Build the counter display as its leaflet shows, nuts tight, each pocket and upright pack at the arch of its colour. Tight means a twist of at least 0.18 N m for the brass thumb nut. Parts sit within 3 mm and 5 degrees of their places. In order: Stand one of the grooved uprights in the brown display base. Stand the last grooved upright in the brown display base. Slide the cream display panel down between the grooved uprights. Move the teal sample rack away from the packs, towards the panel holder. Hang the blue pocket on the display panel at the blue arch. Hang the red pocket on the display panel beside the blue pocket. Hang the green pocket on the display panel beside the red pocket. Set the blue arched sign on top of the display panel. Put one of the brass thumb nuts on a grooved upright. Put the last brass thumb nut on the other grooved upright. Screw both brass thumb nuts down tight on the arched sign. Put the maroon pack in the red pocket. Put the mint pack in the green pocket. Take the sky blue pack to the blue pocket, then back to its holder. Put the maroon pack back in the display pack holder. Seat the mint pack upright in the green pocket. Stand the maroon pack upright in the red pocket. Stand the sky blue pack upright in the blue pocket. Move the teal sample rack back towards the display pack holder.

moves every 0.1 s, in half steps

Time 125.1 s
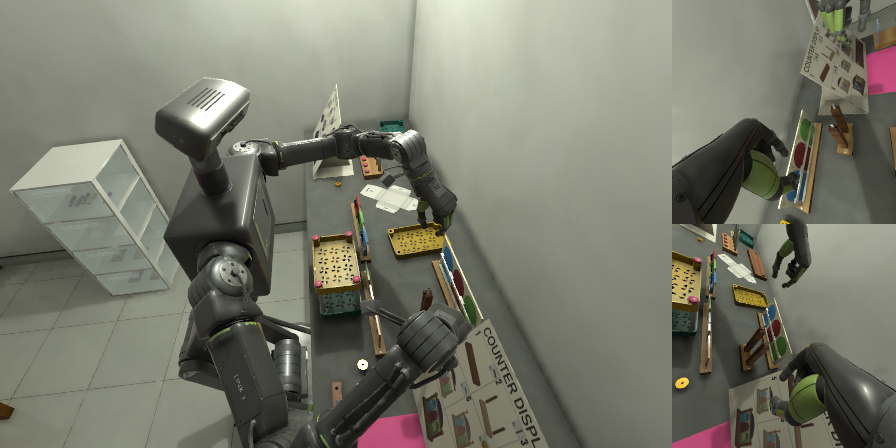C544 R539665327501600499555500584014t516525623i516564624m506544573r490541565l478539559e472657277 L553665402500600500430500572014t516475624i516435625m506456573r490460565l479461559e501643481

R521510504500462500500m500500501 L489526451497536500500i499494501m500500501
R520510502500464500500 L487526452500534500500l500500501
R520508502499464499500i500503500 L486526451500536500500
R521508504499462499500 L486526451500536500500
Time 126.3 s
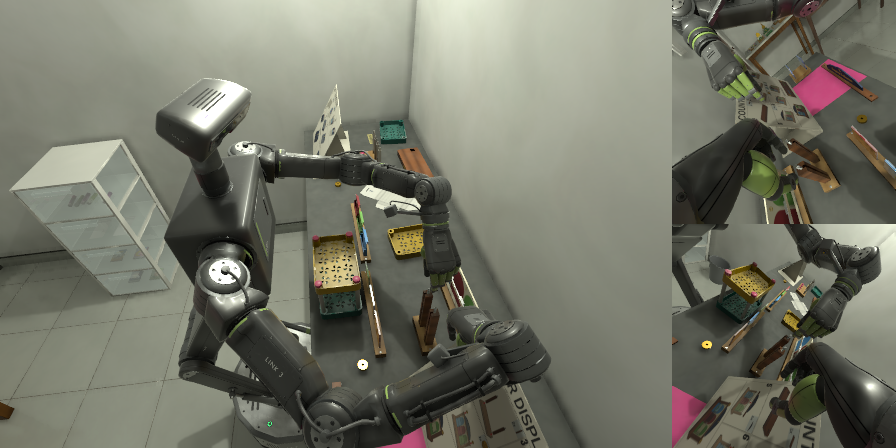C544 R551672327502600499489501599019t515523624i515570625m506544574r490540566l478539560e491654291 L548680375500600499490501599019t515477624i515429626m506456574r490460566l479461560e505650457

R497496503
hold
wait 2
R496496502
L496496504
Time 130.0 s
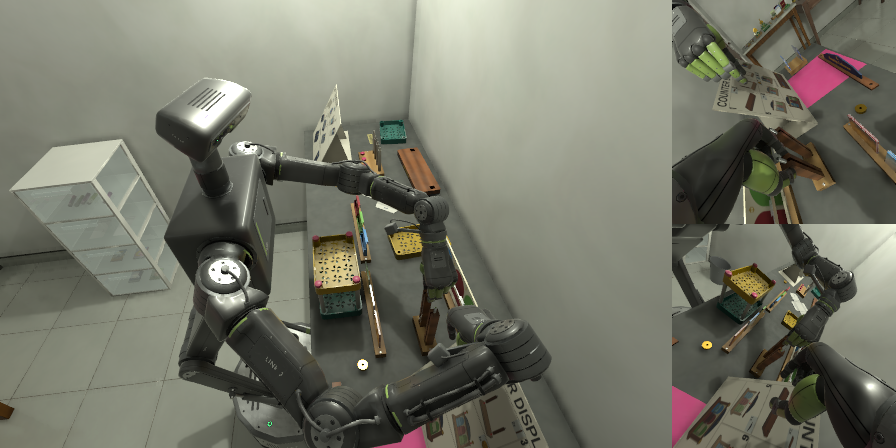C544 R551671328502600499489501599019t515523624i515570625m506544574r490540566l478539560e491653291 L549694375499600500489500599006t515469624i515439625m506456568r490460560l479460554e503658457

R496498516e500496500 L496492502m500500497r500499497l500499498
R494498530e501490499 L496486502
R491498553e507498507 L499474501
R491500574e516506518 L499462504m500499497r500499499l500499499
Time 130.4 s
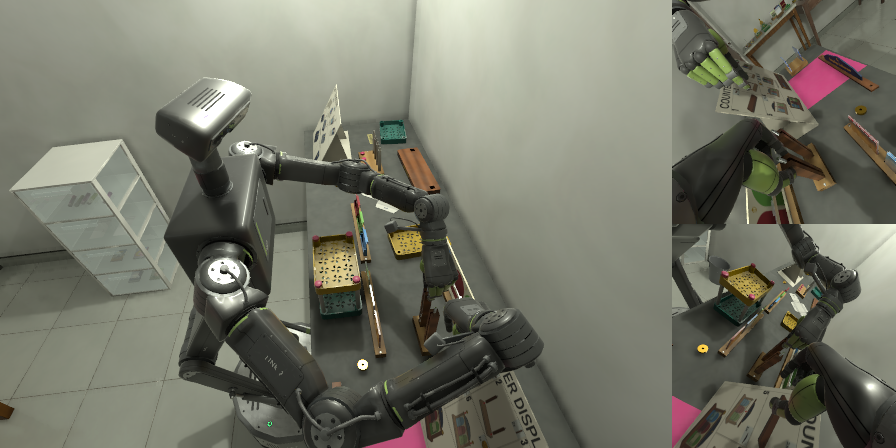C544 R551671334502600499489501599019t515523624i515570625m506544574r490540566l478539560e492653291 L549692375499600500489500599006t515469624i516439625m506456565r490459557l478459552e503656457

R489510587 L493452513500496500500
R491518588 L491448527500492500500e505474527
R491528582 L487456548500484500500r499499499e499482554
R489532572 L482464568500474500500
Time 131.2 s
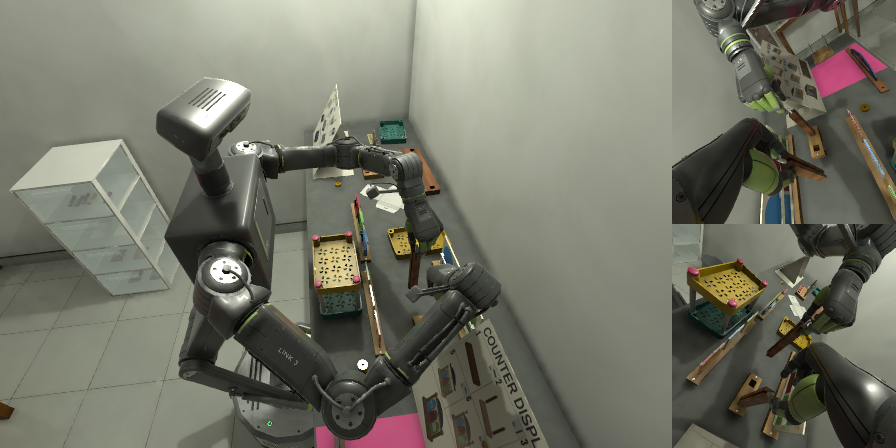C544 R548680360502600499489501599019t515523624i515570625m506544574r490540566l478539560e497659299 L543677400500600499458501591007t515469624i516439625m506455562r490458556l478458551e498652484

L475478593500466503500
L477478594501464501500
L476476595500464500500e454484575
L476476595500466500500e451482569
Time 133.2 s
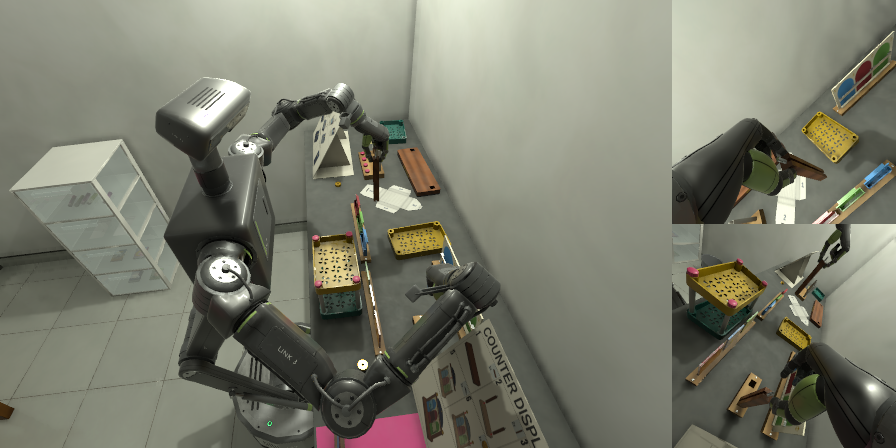C544 R548680361502600499489501599019t515523624i515570625m506544574r490540566l478539560e497659299 L523658481499600499400499508007t515469625i516439625m506455562r490457556l478458551e447639531

hold
hold
R497498497 L498498496
R498498496
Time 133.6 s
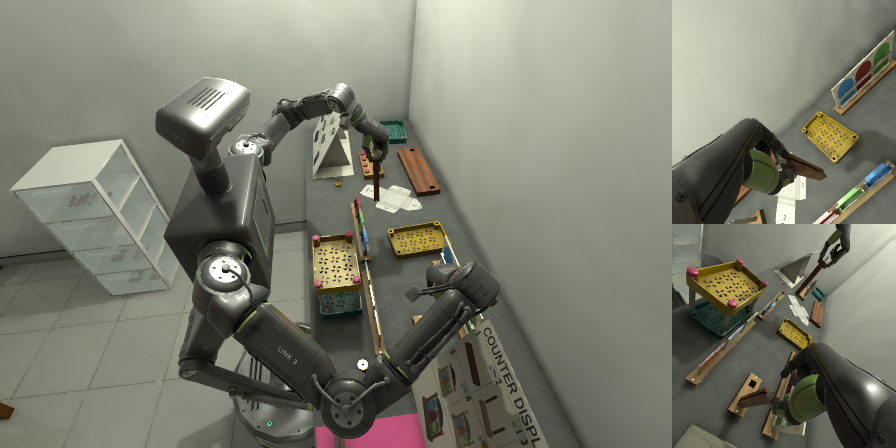C544 R548680360502600499489501599019t515523624i515570625m506544574r490540566l478539560e497659299 L523658481499600499400499508007t515469625i516439626m506455562r490457556l478458551e448639531

hold
L497498497
hold
hold
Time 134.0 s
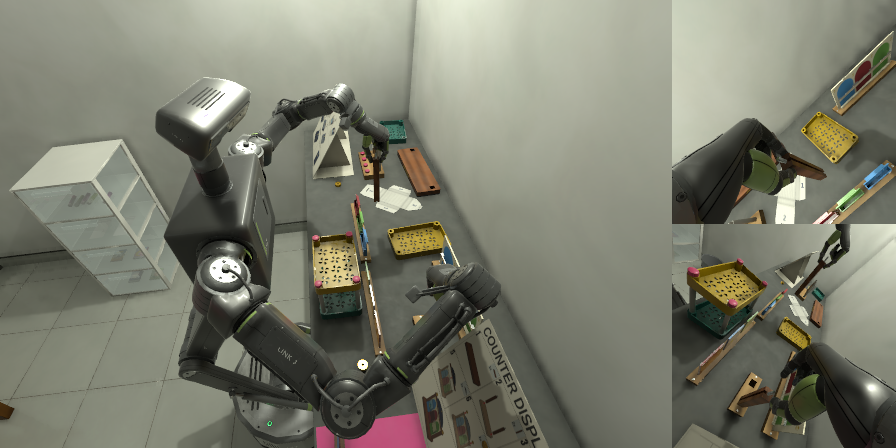C544 R548680360502600499489501599019t515523624i515570625m506544574r490540566l478539560e496659299 L523658480499600499400499508007t516469625i516439626m506455562r490457556l478458551e448639530

R499510499
R500522497501502501500
R501532496
R503538494503502500500
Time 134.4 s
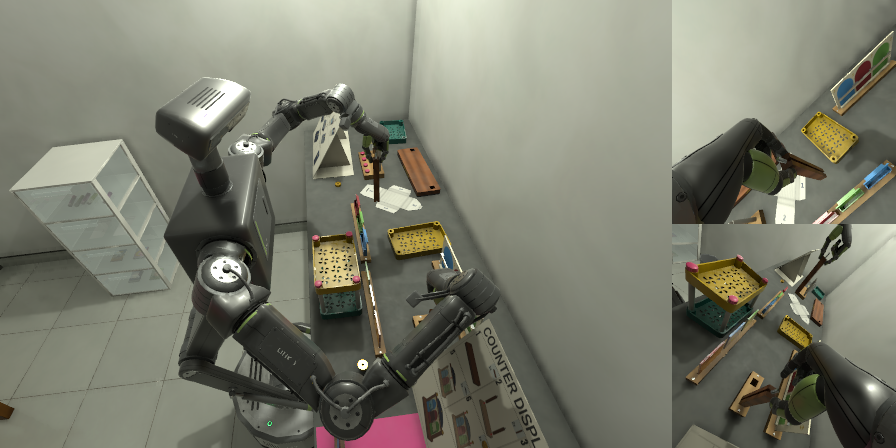C544 R549685360501600499490501600019t515523624i515570625m506544574r490540566l478539560e495661299 L523658480499600499400499508007t515469625i516439626m506455562r490457556l478458551e448639531

R501538496
R500532497
R497522500
R497514500
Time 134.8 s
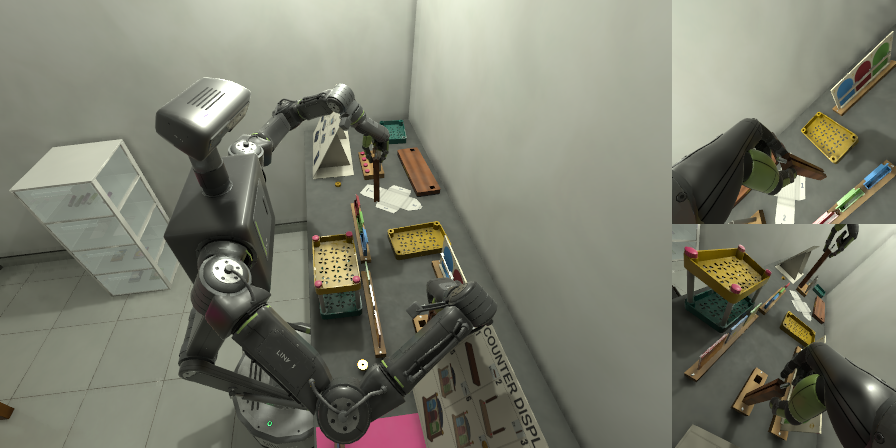C544 R549692359501600500491500600019t515523624i515570625m506544574r490540566l478539560e494665299 L523658480499600499400499508007t516469625i516439626m506455562r490457556l478458551e448639531

hold
R499502499
Rt500506500i500496500
hold
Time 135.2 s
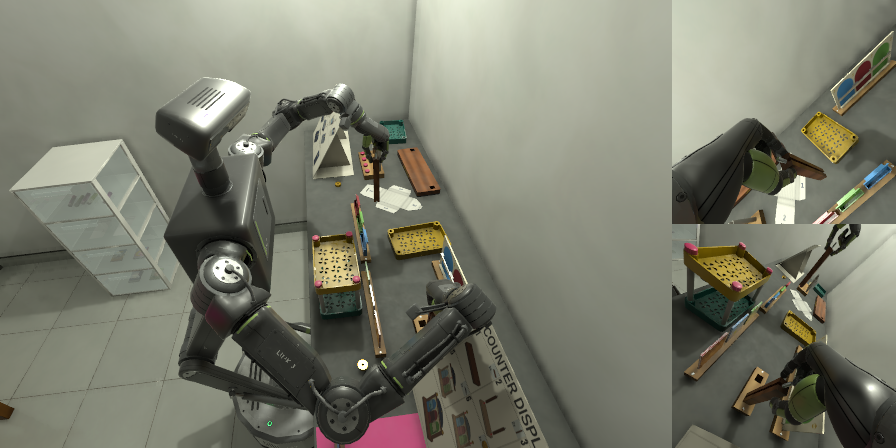C544 R549693359501600500491500600018t515524624i515570625m506544574r490540566l478539560e493665299 L523658480499600499400499508007t516469625i516439626m506455562r490457556l478458551e448639531

Ri500496500
Rt500504500i500495500
Rt500504500
Ri500495500
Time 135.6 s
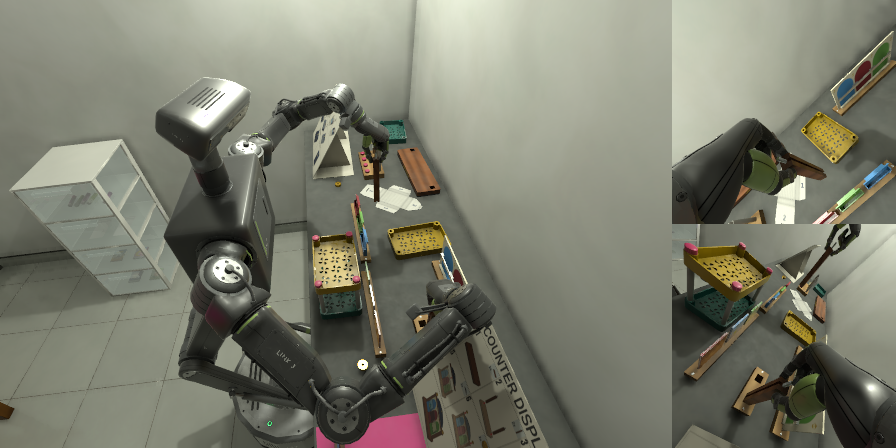C544 R549693359501600500491500600009t515530624i515564625m506544574r490540566l478539560e493665299 L523658480499600499400499508007t516469625i516439626m506455562r490457556l478458551e448639531

Rt500504500i500495500
Rt500502499i500497499
Rt501507498i501493498m500500498r500500498l501500498
Rt501511496i502490496m500500497r500500497
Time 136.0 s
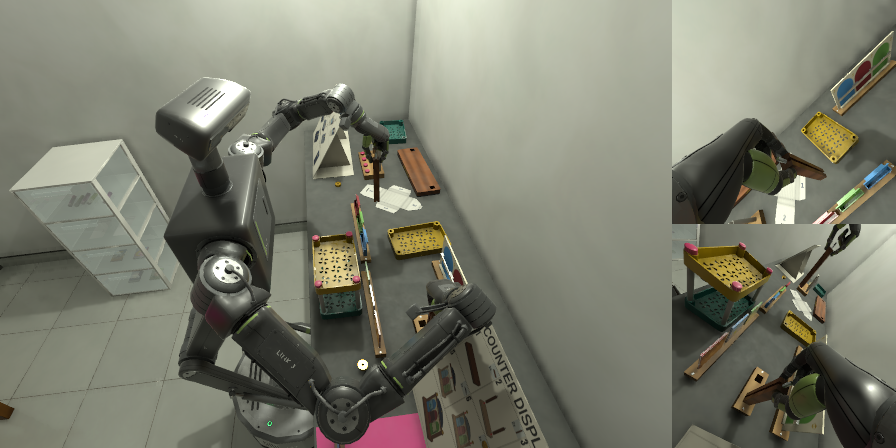C544 R549693359501600500491500600007t515531624i515562625m506544573r490540565l479539559e493665299 L523658480499600499400499508007t515469625i516439626m506455562r490457556l478458551e448639531

Rl501501497
Rt501512497i502489497m500500497r500500497
Rt501511497m500500497r500500497l501500498
Rm500500497l500500498
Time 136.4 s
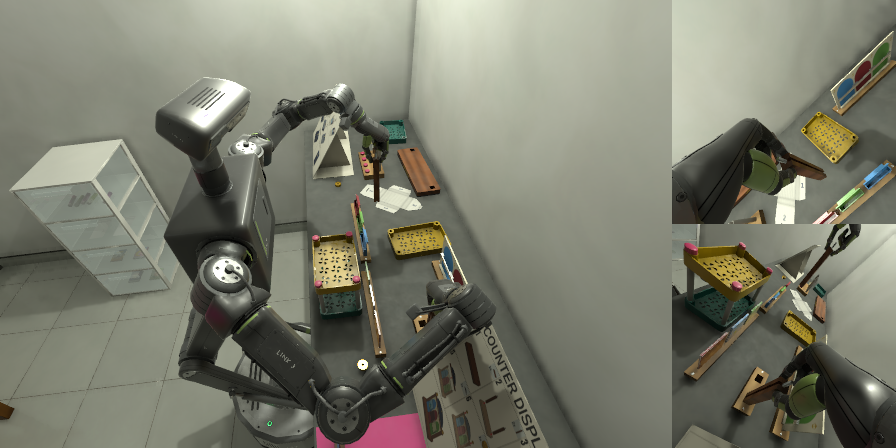C544 R549693359501600500491500600006t515532624i516562625m506544569r490540561l479540555e493665299 L523658480499600499400499508007t516469625i516439626m506455562r490457556l478458551e448639531

Rm500500497r500500497l500500498
R497496500 L500498500
R497492500m500500497r500501497l500501498 L509502503
R499488499 L521508509497498497500
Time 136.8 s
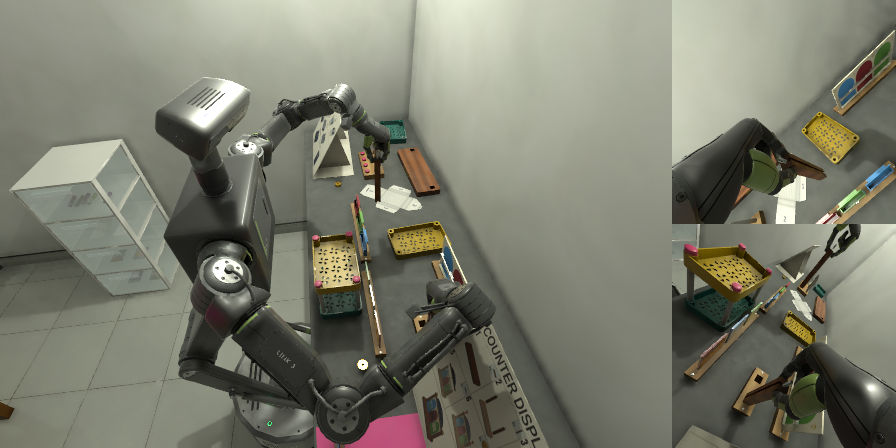C544 R549692359501600500491500600006t515532624i516562625m506544566r490541558l478541553e494665299 L526659481500600498400500508007t516469625i516439626m506455562r490457556l478458551e448640530

R499476499m500500497r500501498l500501498 L541516517494496494500
R499464499 L557524524496494493500
R500452503500502500500m500501498r500501498l500501498 L569528529494492492500e517514494
R503446508501506501500 L573530531491492492500e522512491
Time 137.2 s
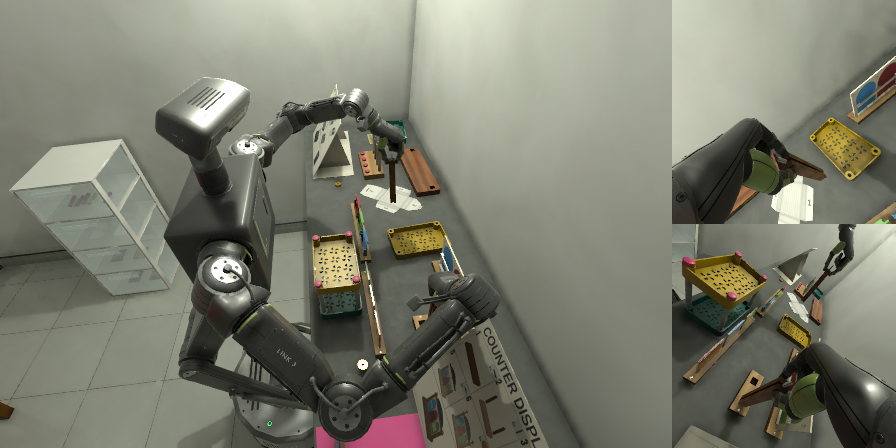C544 R550684360501600501492500600006t515532624i516562625m506544564r490542557l478541551e495662299 L538665486504600494400504503007t516469625i516439626m506455562r490457556l478458551e451642529

R507444515501514501500 L576530531493492490500
R512446522504522501500 L576532531493492490500
R516448529506528500500 L576530531493492490500
R518450534506532500500 L573530531493492490500
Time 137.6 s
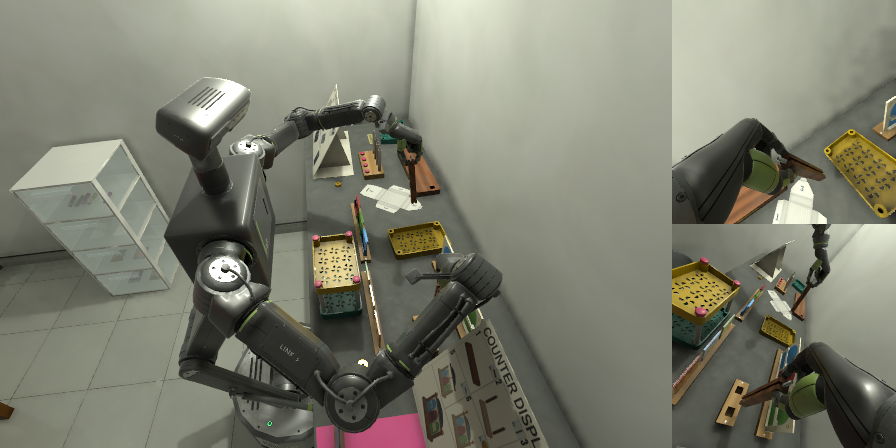C544 R553673366501600503510496599006t515532624i516562625m506545563r490542556l478542551e498658301 L556672493511599488401510497007t516469625i515439626m506455562r490457556l478458551e457647527

R519450538506534500500 L570530528493492490500
R521452536506534500500 L564524525494492492500
R519452535506532500500 L549516519496494493500
R518450534506532500500 L530510512497496494500
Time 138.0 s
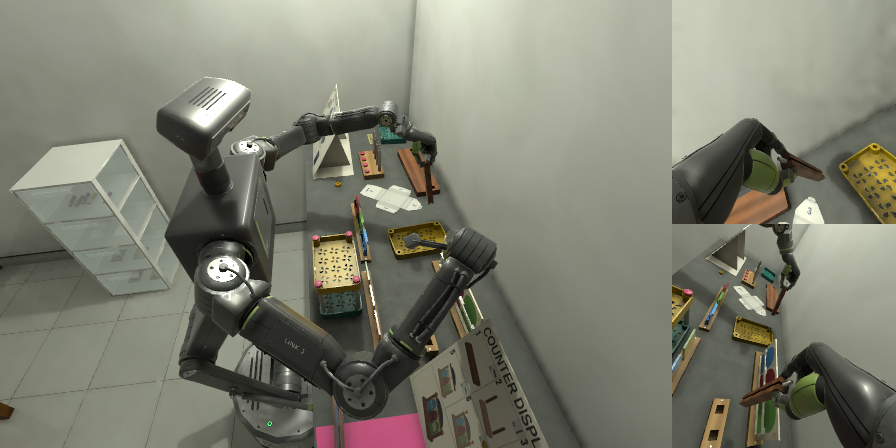C544 R558663374501600507534493594006t515532624i516562625m506545563r490542556l478542551e502655305 L568678499516598485401515492007t516469625i515439626m506455562r490457556l478458551e464651522

R516452535506534500500e517472517 L511502505
R518452536507534498500e517474519 L500498500
R518454534507532498500
R516458529506528500500
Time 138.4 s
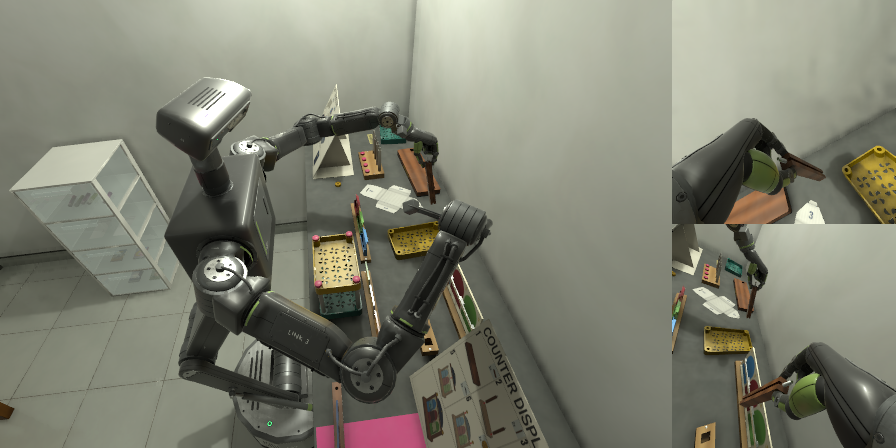C544 R563653382504599511556489582006t515532624i516562625m506545563r490542556l478542551e506649309 L569678499517597485402516491007t516469625i516439626m506455562r490457556l478458551e465651522

R513468521504520501500
R506480514503514500500
R502490504
hold
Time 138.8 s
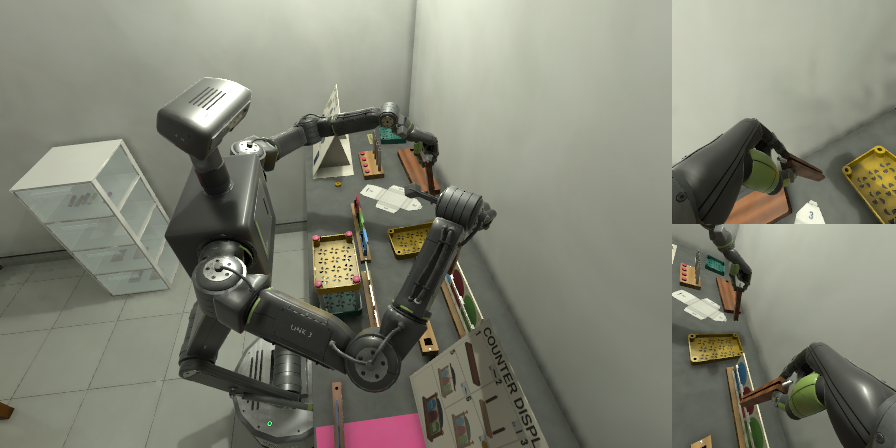C544 R564650385505599512563487577006t515532624i516562625m506545563r490542556l478542551e508647312 L569678499517597485402516491007t516469625i515439626m506455562r490457556l478458551e465651522

hold
hold
hold
hold
B500504500
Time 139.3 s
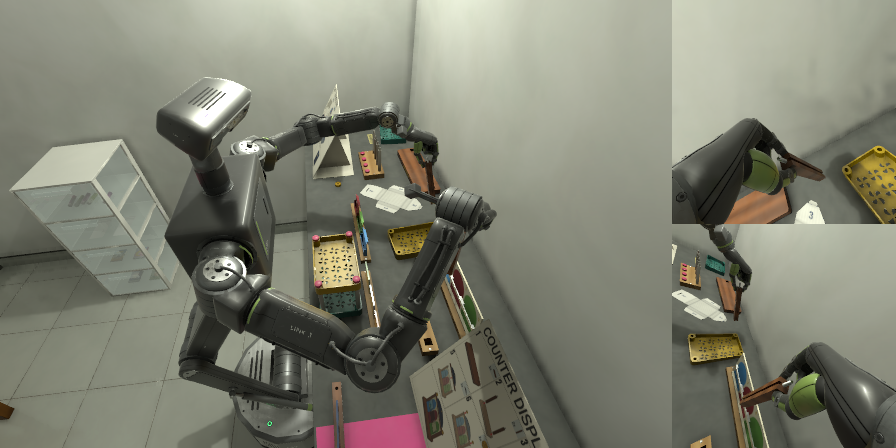C544 R564650385505599512563487577006t515532624i516562625m506545563r490542556l478542551e508647312 L569678499517597485402516491007t516469625i515439626m506455562r490457556l478458551e465651522

B501510500
Rt502511497m500500499r499501500 B502518501
Lt501487496i502511497 B503526501
B503533501
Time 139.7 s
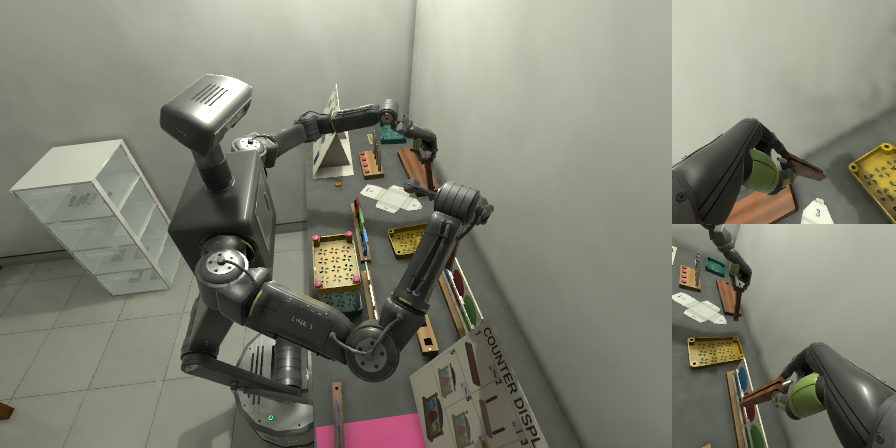C544 R565650391505599513563487577006t516532624i516562625m507545563r490543556l478542551e508647319 L569678506517597485402516491007t515469625i516439626m506455562r490457556l478458551e465651529

B504539501
B505544502
B505549502
B505553502
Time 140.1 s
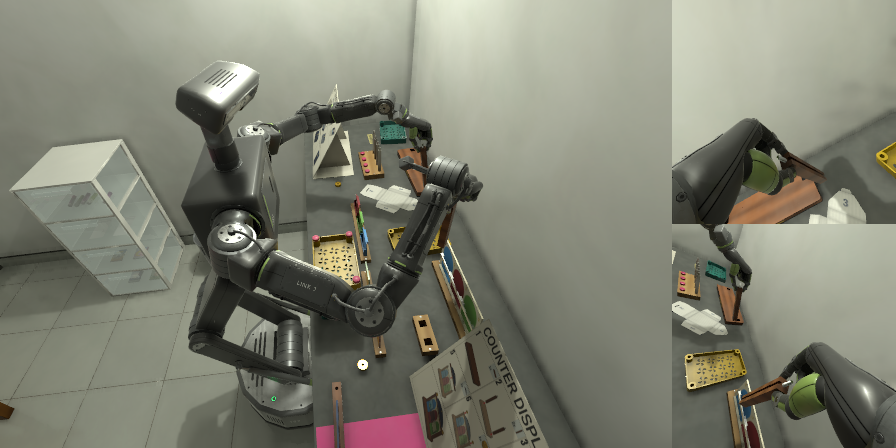C544 R565650412505599513562487577006t516532624i516562625m507545562r490543556l478542551e509647339 L569678526517597485402516490006t515468624i516438626m506455562r490457556l478458551e464651548

B506557502
R496496502 B506559502
B506561502
B506561502
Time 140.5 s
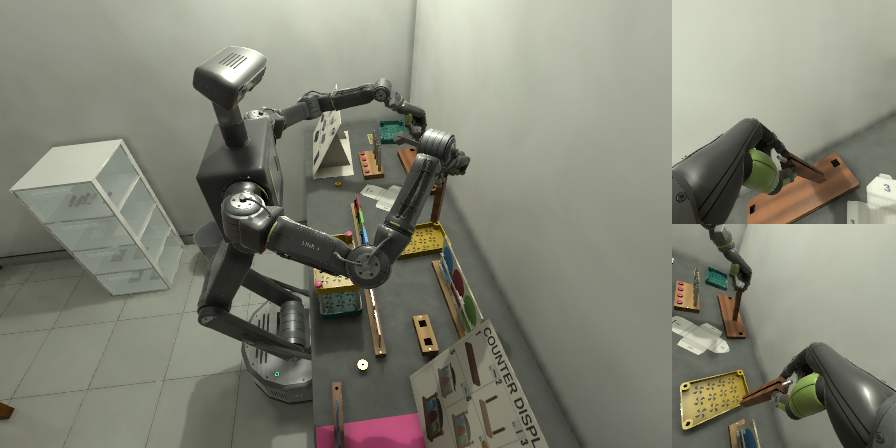C544 R565650439505599512562487578006t516532624i516562625m507545562r490543556l478542551e509647365 L569678553517597485402516490006t515468624i516438626m506455562r490457556l478458551e464651574

B506561502
B506558502
B506557502
L498496496 B505553502
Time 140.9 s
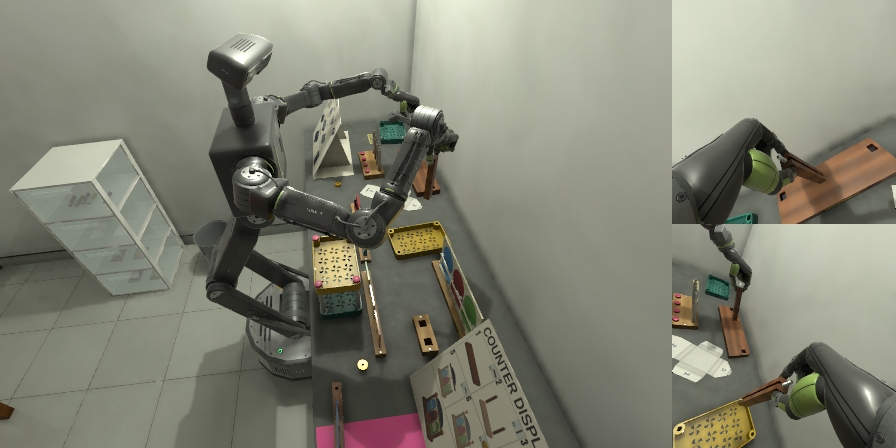C544 R565649466505599512561487578006t516532624i516562625m507545562r490543556l478542551e510647392 L568678581517597485402516489006t515468624i516438626m506455562r490457556l478458551e463651601

B505549502
B504544502
B504539501
B503533501
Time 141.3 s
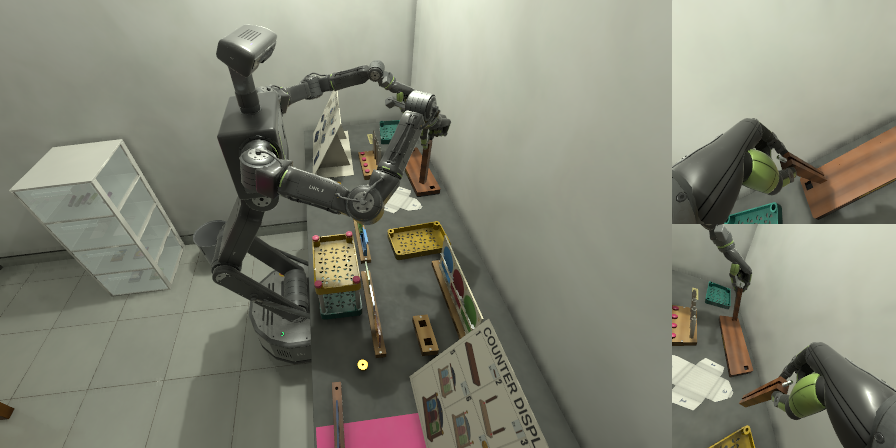C544 R565650487505599512561487578006t516532624i516562625m507545562r490543556l478542551e510647412 L567678601517597485402516489006t515468624i516438626m506455562r490457556l478458551e462651621

B503526501
B502519501
B501511500
hold
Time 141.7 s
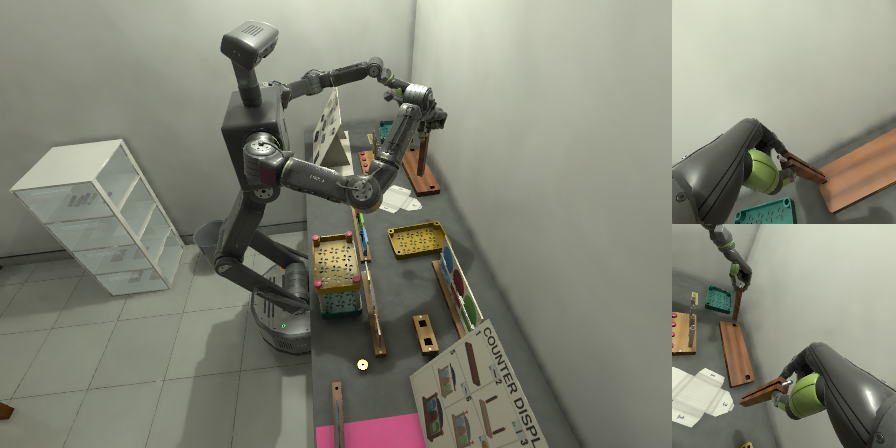C544 R565650497504599512561488578006t516532624i516562625m507545562r490543556l478542551e510647421 L567678611517597485402516488006t515468624i516438626m506455562r490457556l478458551e462651630

hold
hold
hold
hold
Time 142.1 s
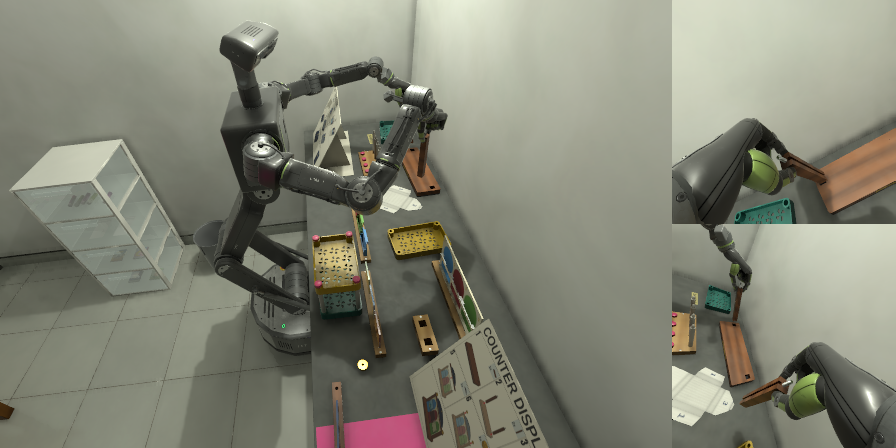C544 R565650495504599513561487578006t516532624i516562625m507545562r490543556l478542551e510647421 L567678609517597485402516489006t515468624i516438626m506455562r490457556l478458551e462651630

hold
Li501513496
hold
hold
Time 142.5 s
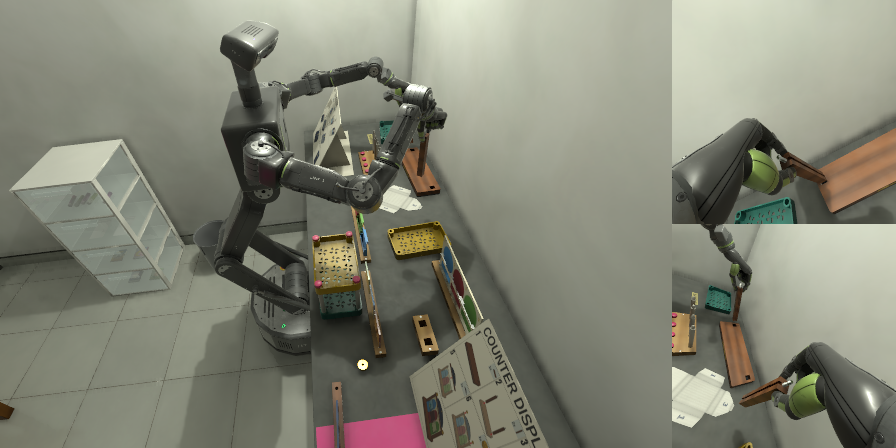C544 R565650496504599512561487578006t516532624i516562625m507545562r490543556l478542551e510647421 L567678610517597485402516488006t515468624i515438626m506455562r490457556l478458551e462651630

R501504501500504500500 L504496496
R504510510503510500500 L513496495500502500500
R509520520504518501500 L514496494500504500500
R515530525504526501500 L513496495
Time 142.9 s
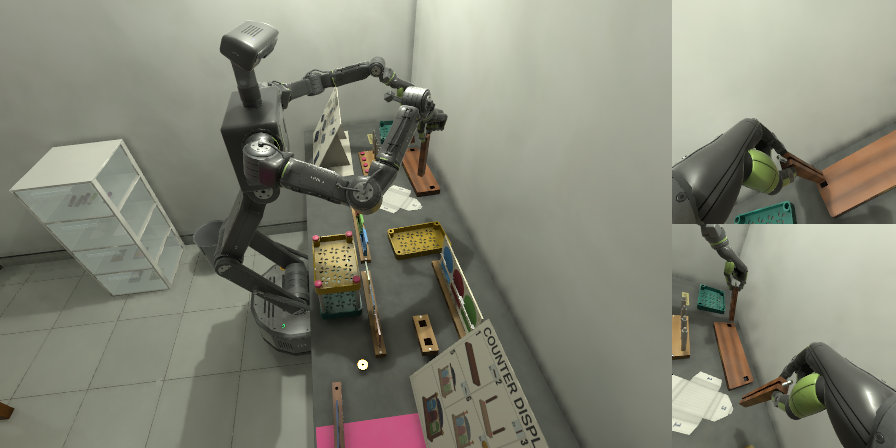C544 R566652498505599514567487573006t516532624i516562625m507545562r490543556l478542551e510648423 L569678610517597485402515490006t515468624i515438626m506455562r490457556l478458551e464651629

R519536529506530500500 L506496497
R519536532507532498500
R518538534506534500500
R518536534506534500500
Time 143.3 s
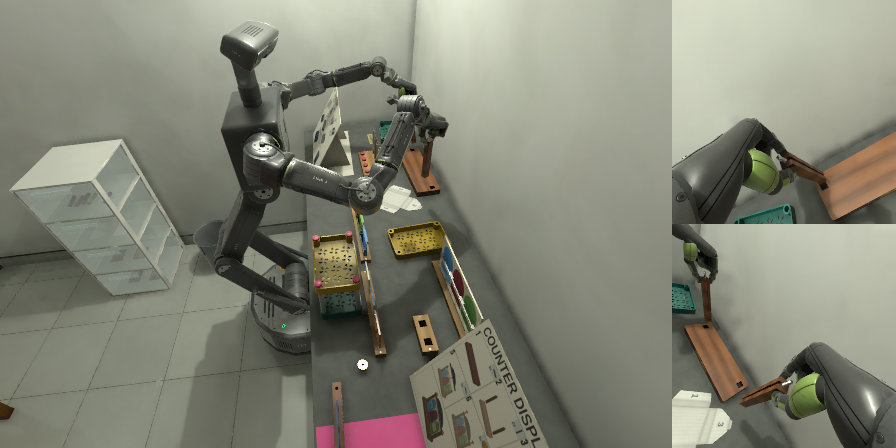C544 R571661506508598516582484555006t516532624i516562625m507545562r490543556l478542551e511652427 L570678609517597485402516490006t515468624i515438626m506455562r490457556l478458551e465651628

R521538533506532500500
R521538533506532500500
R521538533506534500500
R519538532506532500500
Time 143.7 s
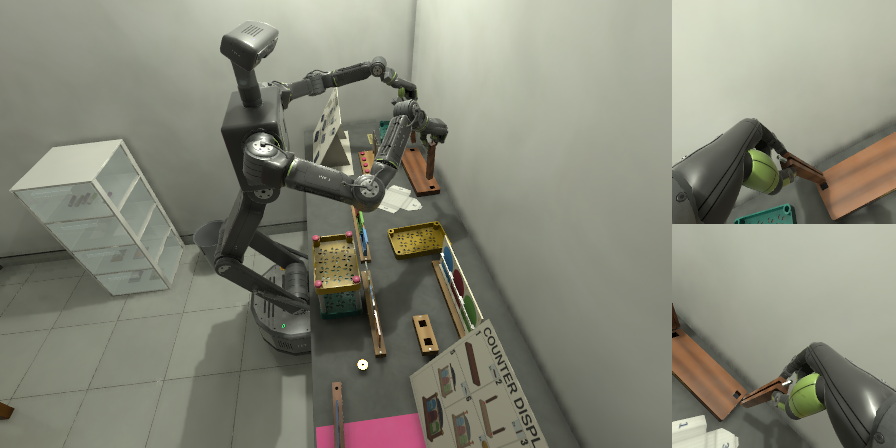C544 R576670514512598518593483532006t516532624i516562625m507545562r490543556l478542551e512657436 L570678610517597485402516490006t515468624i515438626m506455562r490457556l478458551e465651628

R518534531506530500500
R515532528506528500500
R510524521504522498500
R506514511503514500500
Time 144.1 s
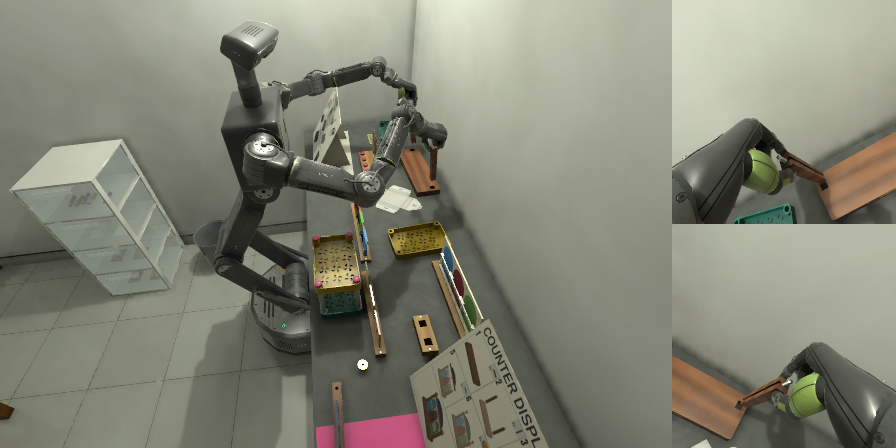C544 R580677520515597519598482512006t516532624i516562625m507545562r490543556l478542551e513660445 L570678610517597485402516490006t515468624i515438626m506455562r490457556l478458551e465651628

R503504503 L498496496
R499498499500502500500
hold
hold
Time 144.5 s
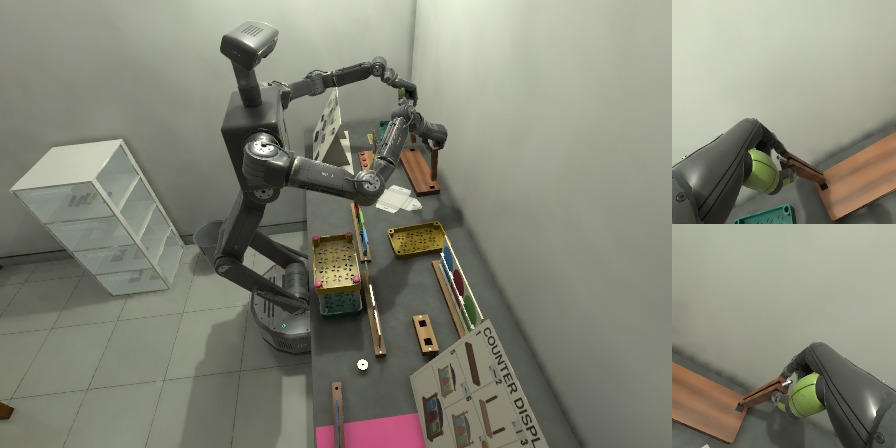C544 R581678521516597518598483508006t516532624i516562625m507545562r490543556l478542551e513661446 L570678609517597485402516490006t515468624i515438626m506455562r490457556l478458551e465651628

R497510500500500497500 L496510502500500497500
R497524503501500496500 L493524504498498496500
R494536503501500496500 L492534509496494496500
R494538503500500494500 L492538509496494496500
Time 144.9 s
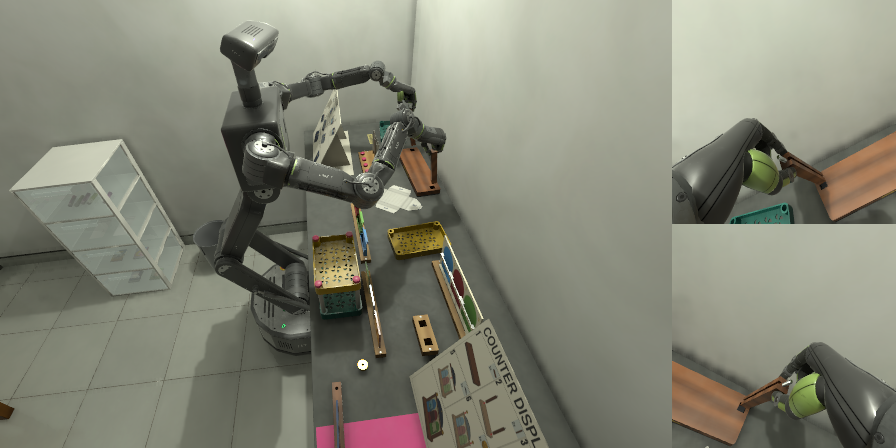C544 R581683522518597519598480508006t516532624i516562625m507545562r490543556l478542551e512664446 L570683611519597484402518488006t515468624i515438626m506455562r490457556l478458551e463654629

R496532502e494512497 L493532504498496496500
R496520499 L494522500
R496510493 L494512500499500499500
R493506490 L493506502
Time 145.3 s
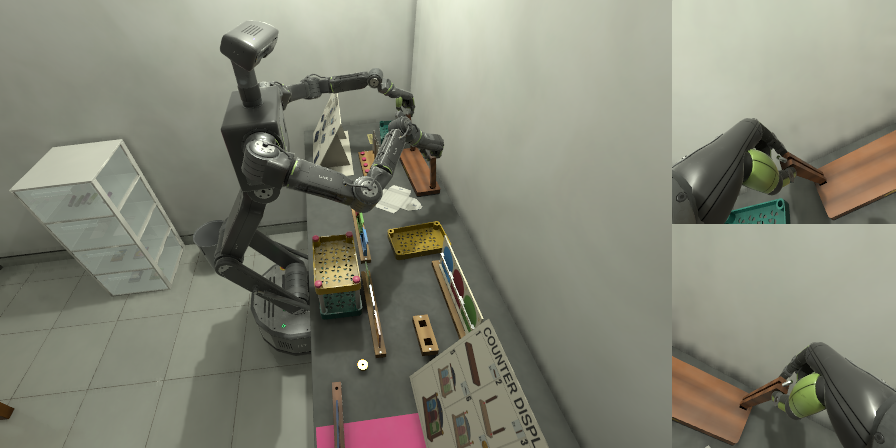C544 R580688522520596518597479509006t516532624i516562625m507545562r490543556l478542551e510666445 L569689612521596483403519486006t515468624i515438626m506455562r490457556l478458551e460656630

R491500489 L490500504
R491500489 L489500503t500489497i502513496
R494500494499500501500 L493500502501500501500
R501502501497500503500 L500502497503500503500
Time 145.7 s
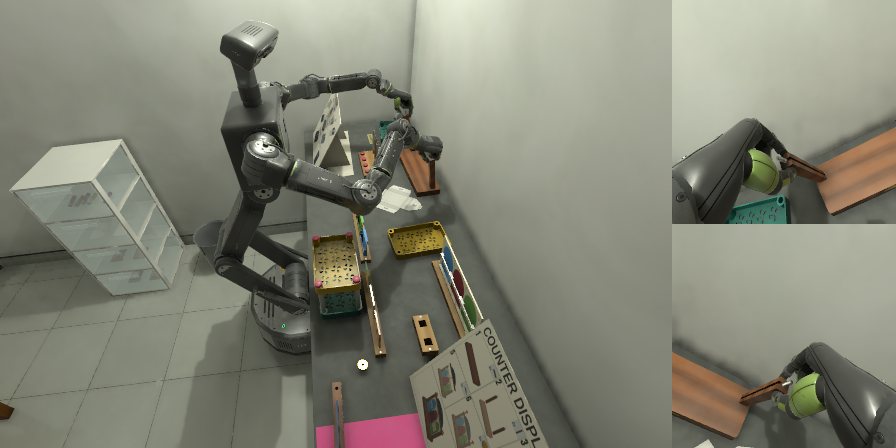C544 R579689520519596518597479509007t516532624i516562625m507545562r490543556l478542551e510667443 L567690613521596483403519486006t515468624i515438626m506455562r490457556l478458551e459656630

R509500511492500506500 L510502490507500507500
R515500517489498509500 L518500484510500512500
R518498522488498510500 L524496478512502514500
R518498522486500512500 L522496477512502514500
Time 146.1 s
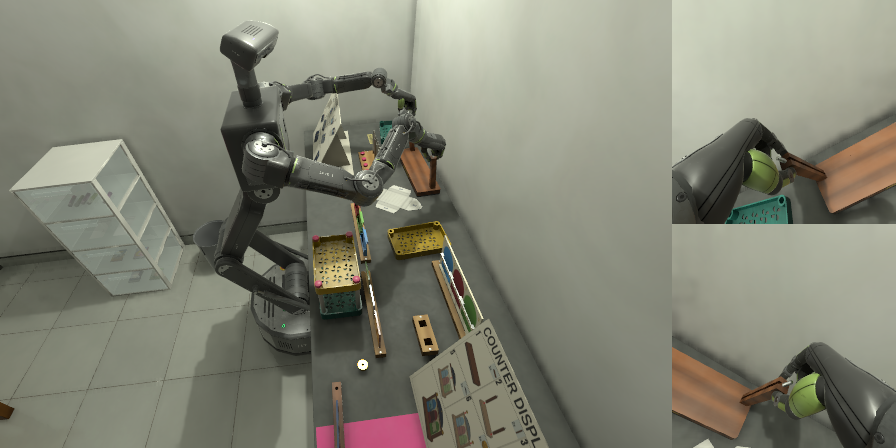C544 R582690524513599511598486511006t516532624i516562625m507545562r490543556l478542551e512663451 L571691610514598489401512488007t515468624i515438626m506455562r490457556l478458551e466655626

R515496522486500512500 L521496478512500514500
R513498521486498509500 L519498480510500512500
R512502517489498506500 L517500483510502510500
R509506511493500504500 L511504486507502507500
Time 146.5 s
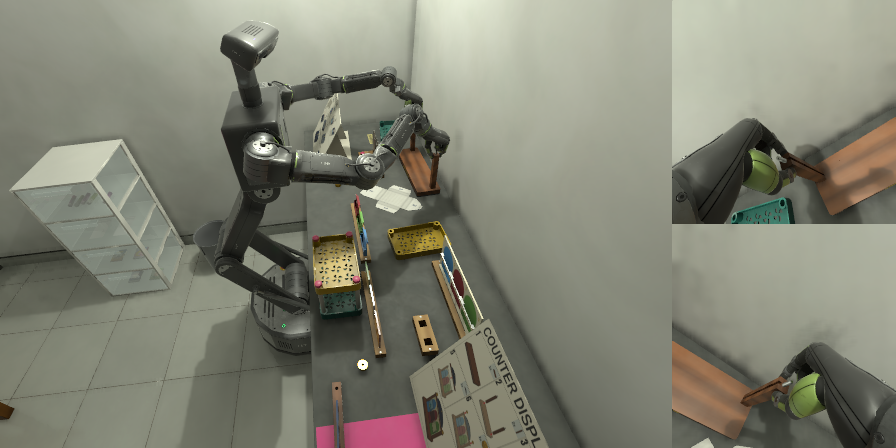C544 R586691529505600500599495513006t516532624i516562625m507545562r490543556l478542551e513656465 L576691607503600497401503489007t515468624i515438626m506455562r490457556l478458551e476653620

R504508504 L505508491
R500508500 L501508496
L498506496
hold
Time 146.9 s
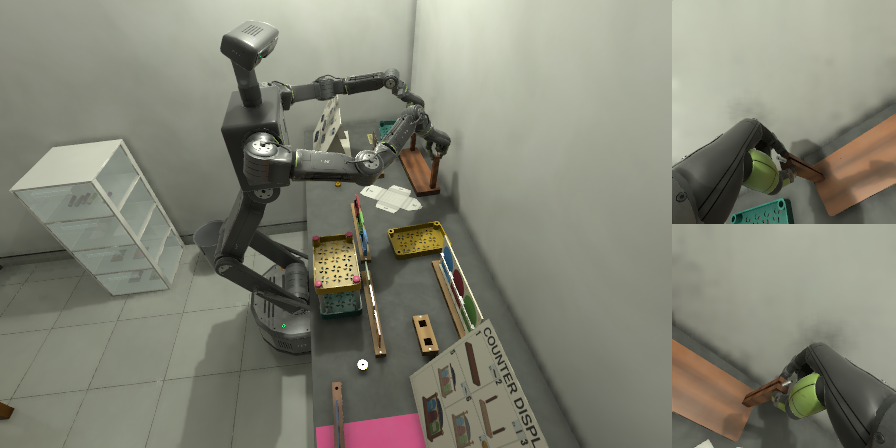C544 R586693529504600499599496512006t516532624i516562625m507545562r490543556l478542551e513656465 L576693606502600498401502489007t515468624i515438626m506455562r490457556l478458551e476654619

hold
hold
R497498497t501505499i500494498 Lt500494498i501507498
Rt500499500i500499500 Lt501500500i500501500
Rt500498500i500502500 Lt500502500i500498500
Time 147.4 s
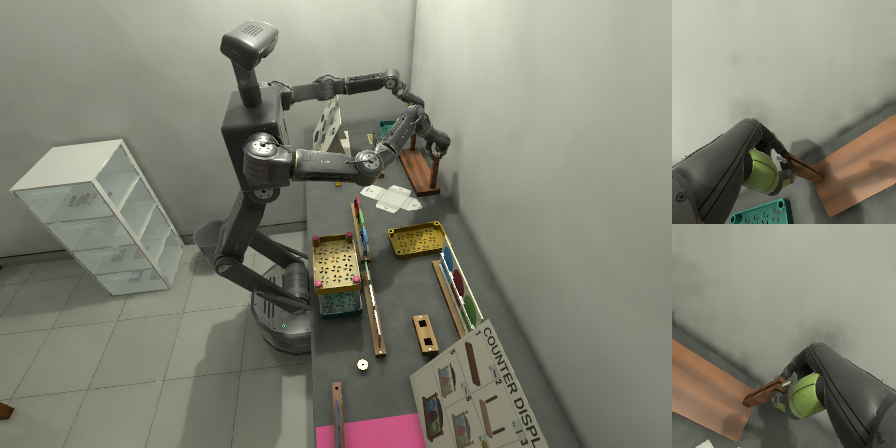C544 R586693530504600500599496512008t516531624i516563626m507545562r490543556l478542551e513656465 L576694606503600498401502490008t515469625i515437626m506455562r490457556l478458551e476654619

Rt500496500i500504500 Lt500504500i500496500
Rt500491500i500510500m500500502r500499502l500499501 Lt500510500i500489499m500500502r500501502l500501501
Rm500499507r500499504l501497503 Lt500510500m500503504r500500504l500500503
Rm500498508l500499504 Lt500506500i500493500m500501506r500501504l500501503
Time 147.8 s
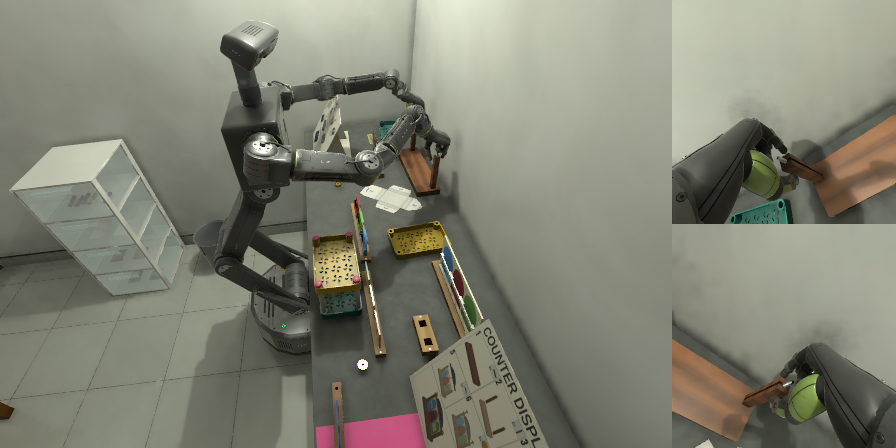C544 R586693529504600500599496512021t516522624i516572626m507544567r490542559l478540553e513656465 L576694606503600498401502490021t515479625i515428625m506456565r490458559l478459553e476654619

Ri499501500m500499508r500499506l501499503 Li500499500m500500506l501502506
Rm500500505l500501504 Lm500500506r500503504
Rm500501503r500499505l501499505 Lm500500506r500502504l500500503
R497496497m500500502 L497494497r500501504l500500502
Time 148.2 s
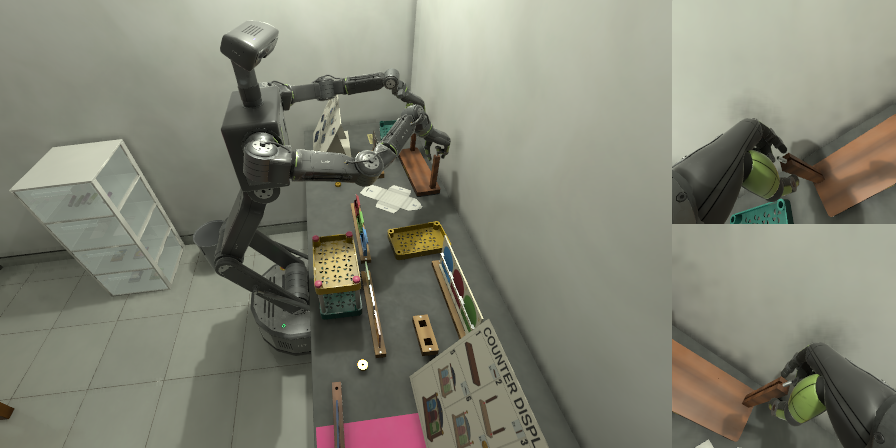C544 R586693529504600500599496512022t516521624i515572626m507544573r490541565l478539558e513656465 L576694606503600498401502490022t515479625i515427625m506456573r490460563l478460558e476654619

R497492497 L497492497
R497484497t499500500r500500501 L497482497r500500502
R497474494 L496470496l501500501
R496460493 L496456496
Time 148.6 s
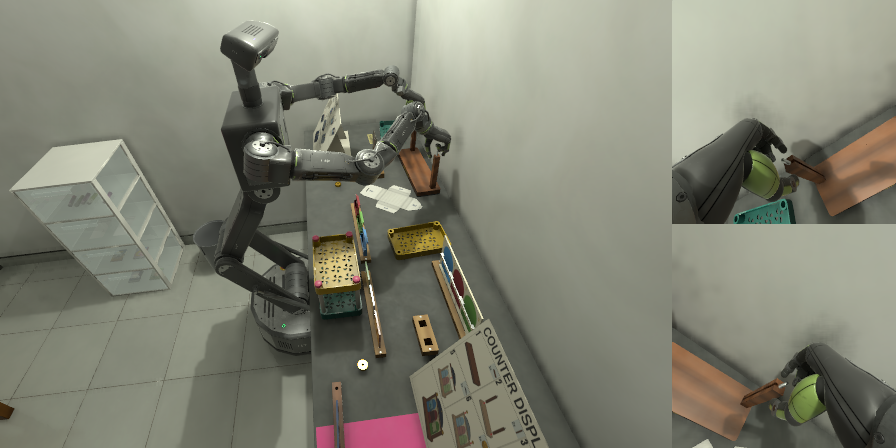C544 R586689529504600500599496512022t515521624i515572626m507543574r490540566l479539559e514655465 L576689606503600498401502490022t515479625i515427625m506456574r490460566l478461559e477653619

R494448492 L496448496
R490444482 L497450497
R482448464500498500500 L497462497
R470456444500496503500e507492440 L498476496
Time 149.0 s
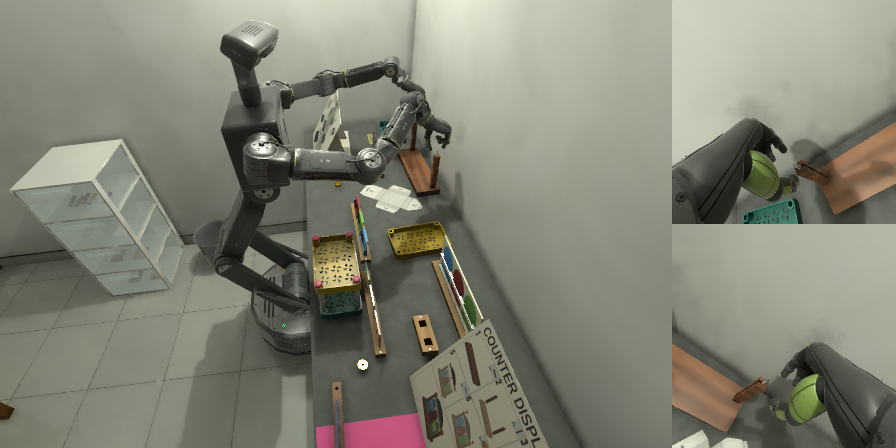C544 R583678524505600500599495513022t515521624i515572626m507543574r490540566l479539559e515652461 L576680606503600498401502489022t515479625i515427625m506456574r490460566l479461560e478649619

R461460427500496503500
R457466420
R457470423500496503500
R463476434
